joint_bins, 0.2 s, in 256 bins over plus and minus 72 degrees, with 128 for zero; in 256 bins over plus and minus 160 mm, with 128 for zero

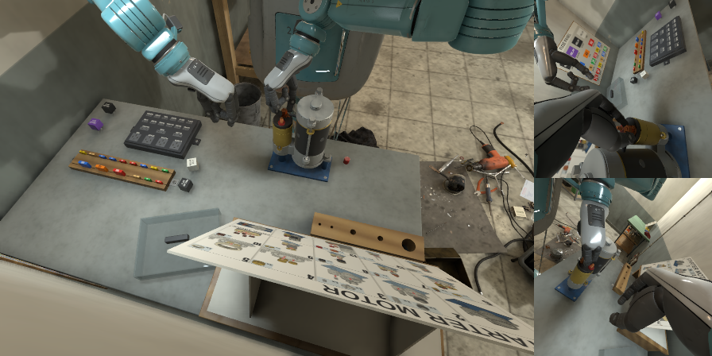R joints 110 44 -95 95 121 -63 -37, 494 -124 263, 0 0 -100, 11 99 0, 10, tips 15 29 124, 16 64 125, 6 44 74. L joints 111 15 -99 130 58 -79 72, 373 -16 199, 14 19 -97, -71 70 3, 4, tips 15 -34 124, 16 -62 124, 7 -44 65. Torso joints 290. Base. Camera 847 83 668, -49 -16 -85, -26 97 -4

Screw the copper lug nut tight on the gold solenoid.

128 128 128 128 128 128 128 27 128 128 128 128 128 128 128 128 128 128 111 127 123 130 98 174 11 128 128 128 128 128 128 128 128 128 128 128 128 128
